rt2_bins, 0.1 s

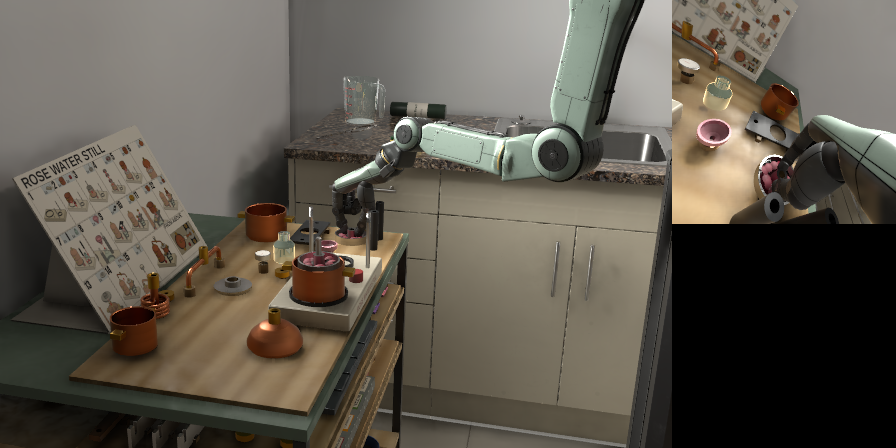R 551 -208 896, 5 -1 -100, 96 -27 5, 3, tips 18 39 149, 21 71 150, 8 52 83, -13 48 73. Base. Camera 173 1445 1504, 23 -91 -33, -97 -24 1

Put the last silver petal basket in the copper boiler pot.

0 128 128 128 128 128 128 255 128 128 128 128 128 128 128 128 128 128 128 128 128 128 128
